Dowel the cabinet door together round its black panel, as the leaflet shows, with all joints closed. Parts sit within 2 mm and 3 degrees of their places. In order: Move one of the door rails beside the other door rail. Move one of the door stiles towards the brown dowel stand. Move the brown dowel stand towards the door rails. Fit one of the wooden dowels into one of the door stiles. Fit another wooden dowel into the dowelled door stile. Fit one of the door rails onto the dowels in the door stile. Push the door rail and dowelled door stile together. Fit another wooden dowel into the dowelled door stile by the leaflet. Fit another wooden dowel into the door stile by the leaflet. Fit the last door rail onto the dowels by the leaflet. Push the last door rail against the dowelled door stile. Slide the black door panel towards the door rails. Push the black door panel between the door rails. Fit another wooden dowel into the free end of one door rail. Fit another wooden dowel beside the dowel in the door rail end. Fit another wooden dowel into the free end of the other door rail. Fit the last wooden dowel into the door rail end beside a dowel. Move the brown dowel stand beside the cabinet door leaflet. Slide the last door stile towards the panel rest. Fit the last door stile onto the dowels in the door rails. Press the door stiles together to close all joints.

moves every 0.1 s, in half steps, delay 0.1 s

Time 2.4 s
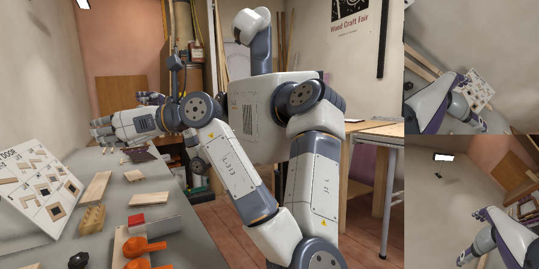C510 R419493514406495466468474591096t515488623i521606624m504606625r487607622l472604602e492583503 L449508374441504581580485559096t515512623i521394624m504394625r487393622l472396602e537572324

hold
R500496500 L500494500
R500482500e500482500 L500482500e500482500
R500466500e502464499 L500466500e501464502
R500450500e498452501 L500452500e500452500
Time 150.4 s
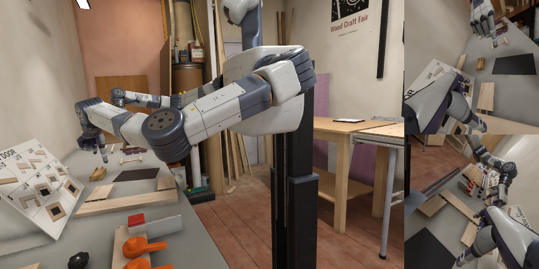C510 R402537492502600493528493404071t515488623i515604624m506543575r490540566l479539560e464507546 L398544439498599516562513422072t515512623i515394624m506457574r490459566l478461560e478516367

L497470524493536507500e479448526
L496470522493534507500e481448529
L497472521494532506500e486450529
L498478516496526505500e488458525
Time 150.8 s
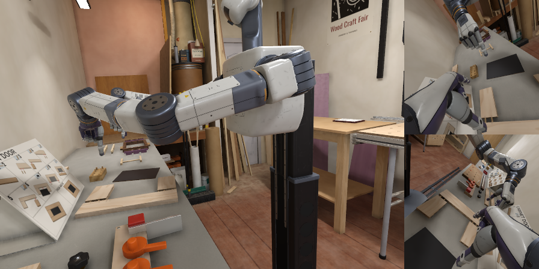C510 R402537492502600493528493404071t515488623i515604624m506543575r490540566l479539560e464507546 L397538444497599511540512409072t515512623i515394624m506457574r490459566l478461560e474506373

L498486508498514504500
hold
hold
hold
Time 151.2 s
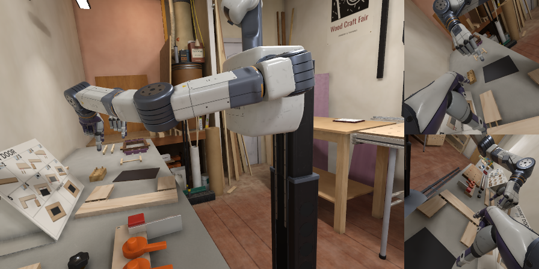C510 R402537492502600493528493404071t515488623i515604624m506543575r490540566l479539560e464507546 L397536445496599511534511407072t515512623i515394624m506457574r490459566l478461560e473503374

hold
B500500499
B500500490
B500500474
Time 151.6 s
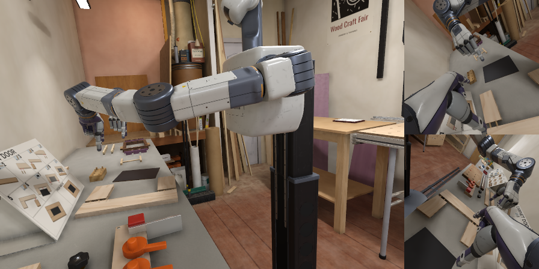C510 R402537494502600493527493404071t515488623i515604624m506543575r490540566l479539560e465507547 L397536446496599511533512406072t515512623i515394624m506457574r490459566l478461560e472503375

R499500503 B500500456
B500500443
B500500437
B500500438
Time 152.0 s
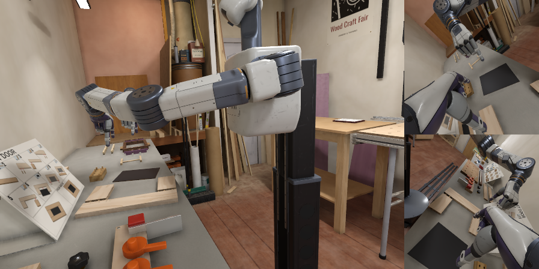C510 R412537518501600493512493401071t515488623i515604624m506543575r490540566l479539560e482507561 L400536472498599511518511402072t515512623i515394624m506457574r490459566l478461560e463503389

B500500445
B500500457
B500500473
hold
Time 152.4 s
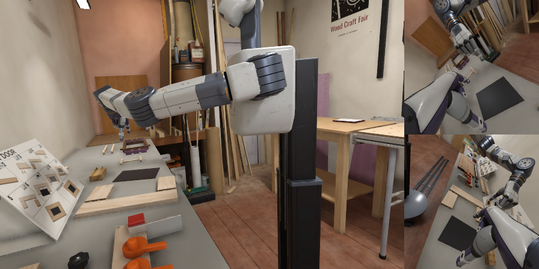C510 R423537537500600493499493400071t515488623i515604624m506543575r490540566l479539560e498507570 L405536493499599511505511401072t515512623i515394624m506457574r490459566l478461560e457503403

hold
hold
hold
hold
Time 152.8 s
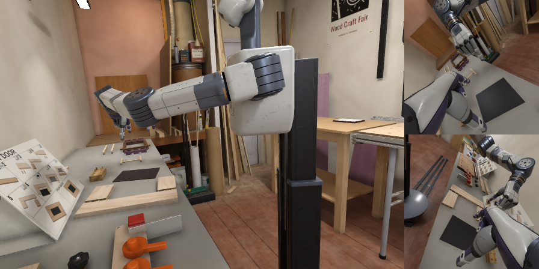C510 R423537536500600493499493400071t515488623i515604624m506543575r490540566l479539560e498507570 L405536492499599511505511401072t515512623i515394624m506457574r490459566l478461560e457503402

hold
hold
hold
hold
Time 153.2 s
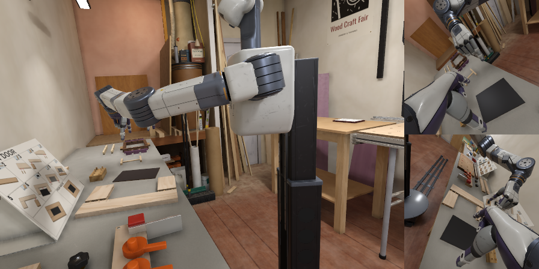C510 R423537536500600493499493400071t515488623i515604624m506543575r490540566l479539560e498507570 L405536492499599511505511401072t515512623i515394624m506457574r490459566l478461560e457503402

R500504500 L500504500
R500516500e500516500 L500516500e500516500
R500530500e500530500 L500530500e500530500
R500542500e500542500 L500542500e500542500
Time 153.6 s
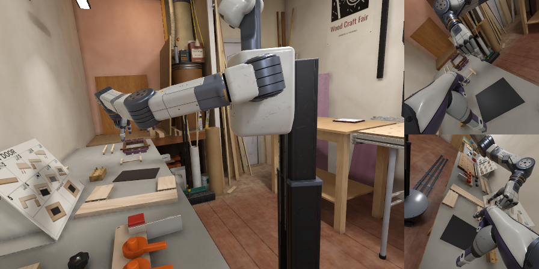C510 R423540536500600493499493400071t515488623i515604624m506543575r490540566l479539560e498510570 L405539492499599511505511401072t515512623i515394624m506457574r490459566l478461560e457506402

R498550501e502546499 L498550501e500546500
R500552500e500548500 L500552500e500548500
R500550500e500546500 L500548500e500546500
R502546499e500544500 L500546500e500546500
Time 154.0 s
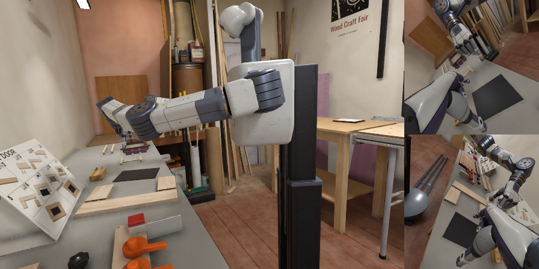C510 R423550536500600493499493400071t515488623i515604624m506543575r490540566l479539560e498519570 L405550492499599511505511401072t515512623i515394624m506457574r490459566l478461560e457516402

R500544500e500544500 L500544500e500544500
R500544500e500544500 L500544500e500544500
R500544500e500544500 L500544500e500544500
R500544500e500544500 L500544500e500544500
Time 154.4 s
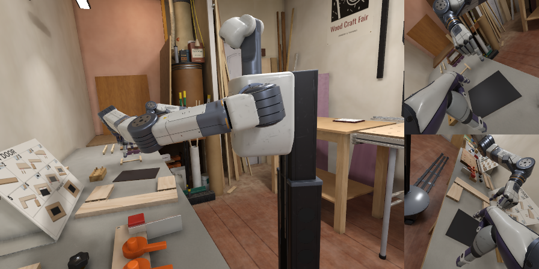C510 R423561536500600493499493400071t515488623i515604624m506543575r490540566l479539560e498528570 L405560492499599511505511401072t515512623i515394624m506457574r490459566l478461560e457525402

R500542500e500542500 L500542500e500544500
R500540500e500542500 L500540500e500542500
R500540500e500542500 L500540500e500542500
R500542500e500542500 L500542500e500542500
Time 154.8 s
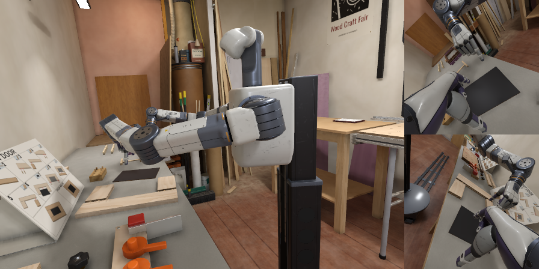C510 R423569536500600493499493400071t515488623i515604624m506543575r490540566l479539560e498537570 L405569492499599511505511401072t515512623i515394624m506457574r490459566l478461560e457534402

R500544500e500542500 L500542500e500542500
R500540500e500542500 L500540500e500540500
R500530500e498538501 L500530500e498534501
R500516500e498526501 L500518500e498522501
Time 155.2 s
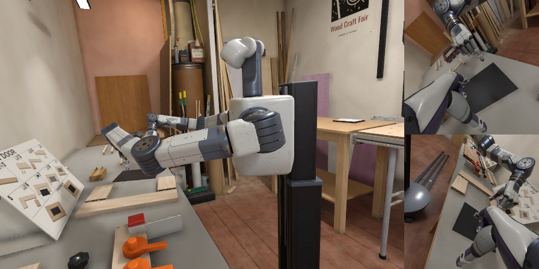C510 R423576536500600493499493400071t515488623i515604624m506543575r490540566l479539560e498545570 L405575492499599511505511401072t515512623i515394624m506457574r490459566l478461560e457542402

hold
hold
hold
hold
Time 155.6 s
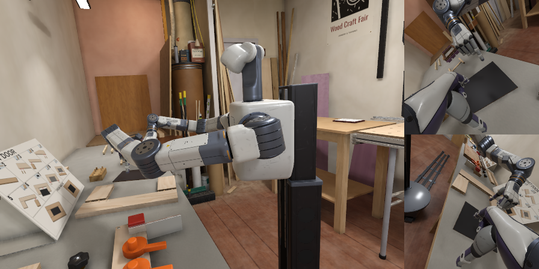C510 R423576536500600493499493400071t515488623i515604624m506543575r490540566l479539560e498547570 L405576492499599511505511401072t515512623i515394624m506457574r490459566l478461560e457543402

hold
R476506492498498501500t500505501i500494501 L500514500t500489502i500505502
R450510483497496499500t500512501i500488501 L500528500t500484501i500511502e498500497
R426514473494492499500t500514501i500488501 L500542500t500485499i500511501e498502494
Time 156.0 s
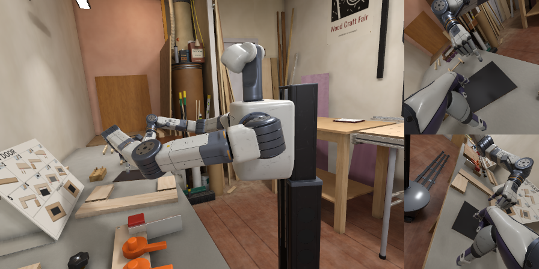C510 R419577535500600492500492400062t515493624i515597626m506543575r490540566l479539560e493547566 L405579493499599511505511401059t515503625i515400625m506457574r490459566l478461560e457544402

R418520471496492501500t500512498i500493499 L497544499t500490494i500512497e499504496
R433538475498494501500t500510492i500492489 L500542500t501490487i500510491e499504498
R457554486500496500500t500513484i500490485 L501534502t501490485i501514483e499498498
R477550494t500510485i501490484 L501522502t501490488i501511486e499496498
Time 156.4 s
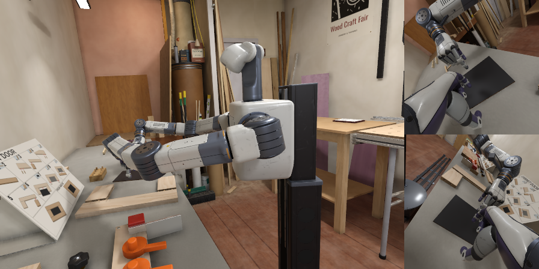C510 R405585530501599489504489401038t516510617i515582617m506543575r490540566l479539560e479547553 L405587492499599511505511401035t516487613i516418616m506457574r490459566l478461560e457544401

R488534496t501511490i501490491 L502514499t501487493i501510491e498498497
R493516497t501510496i501490496 L499508498i501510498e499498498
R497506499498500501500t501509498i501491499 Lt500495499i500506499
Rt501502499 L500500500t500501500i501505500
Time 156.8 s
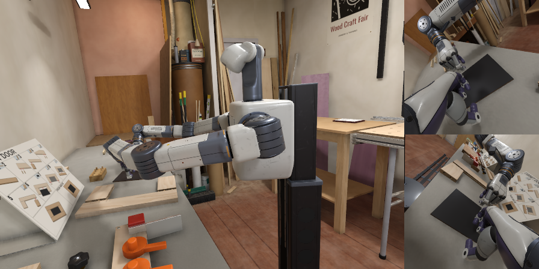C510 R403589529501599489505489401019t517523607i517570608m506543575r490540566l479539560e477548551 L405589492499599511505511401017t517476606i517430608m506457574r490459566l478461560e457543401

Ri500497500 Lt500501500
Rt500499500 Li500502500
Rt500503500i500499500 Lt501497500
Rt500504500 Lt500498500i500503499
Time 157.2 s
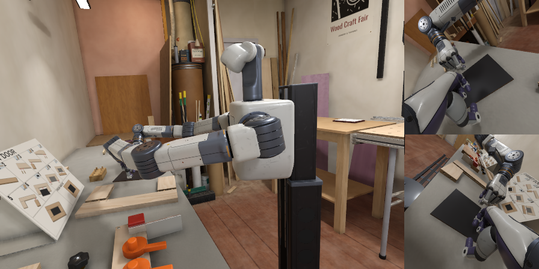C510 R403589529501599488505488401017t517524606i517568608m506543575r490540566l479539560e477548551 L405589492499599511505511401016t517476606i517433608m506457574r490459566l478461560e457543401

Rt500501499i501497499m500500499l500500499 Lt500497500i500501500
Rt500501500i500499500m500500499l501500500 Lt500497499i501504499m500500499l501500499
Rt500501500i500498500l500500499 Lt500499500i500499500m500499500l501500500
Ri499501501m500500501l501500500
Ri500501500 Lm500500501
